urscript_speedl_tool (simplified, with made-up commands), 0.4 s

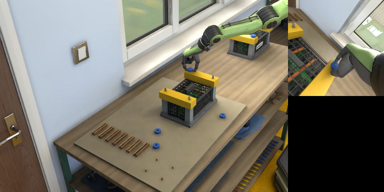R 186 867 1540, 0 100 0, -92 0 40, 19, tips 16 23 125, 16 69 126, 6 45 70, -10 41 62. Base. Camera 1037, -3 55 83, 100 6 0

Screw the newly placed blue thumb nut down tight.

speedl(in_tool([0.000, 0.000, 0.000, 0.00, 0.00, 0.00]), a=5)
rq_move(245)
set_thumb([-0.026, 0.028, 0.000])
set_index([0.029, -0.027, 0.000])
set_middle([0.000, 0.000, 0.000])
set_ring([0.000, 0.000, 0.000])
set_base([0.000, 0.000, 0.000])
